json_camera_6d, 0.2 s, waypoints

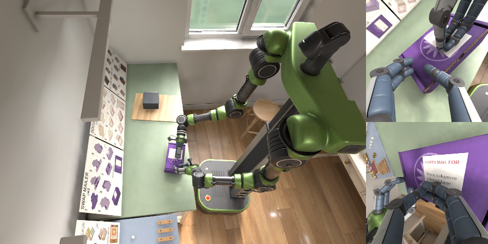R -34 229 1405, -14 94 31, 1 -31 95, 0, tips 0 -8 145, 12 0 145, -12 0 145. L -23 288 1371, -71 -6 70, 69 -29 67, 19, tips 0 2 143, 12 -34 147, -12 -34 147. Base. Camera 1387, 6 -52 -85
{"right": {"position": [-0.034, 0.229, 1.405], "rotation": [-0.990, -0.138, -0.033, 0.012, -0.313, 0.950], "gripper": 0.000, "thumb": [0.000, -0.008, 0.145], "index": [0.012, 0.000, 0.145], "middle": [-0.012, 0.000, 0.145]}, "left": {"position": [-0.023, 0.288, 1.371], "rotation": [-0.166, -0.954, -0.251, 0.685, -0.295, 0.666], "gripper": 0.019, "thumb": [0.000, 0.002, 0.143], "index": [0.012, -0.034, 0.147], "middle": [-0.012, -0.034, 0.147]}, "base": [0.000, 0.000, 0.000]}

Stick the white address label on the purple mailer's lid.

{"right": {"position": [-0.030, 0.227, 1.402], "rotation": [-0.991, -0.133, -0.025, 0.017, -0.309, 0.951], "gripper": 0.000, "thumb": [0.000, -0.005, 0.144], "index": [0.012, 0.003, 0.146], "middle": [-0.012, 0.002, 0.146]}, "left": {"position": [-0.023, 0.290, 1.374], "rotation": [-0.170, -0.954, -0.249, 0.686, -0.296, 0.665], "gripper": 0.022, "thumb": [0.000, 0.005, 0.144], "index": [0.012, -0.035, 0.147], "middle": [-0.012, -0.034, 0.147]}, "base": [0.000, 0.000, 0.000]}
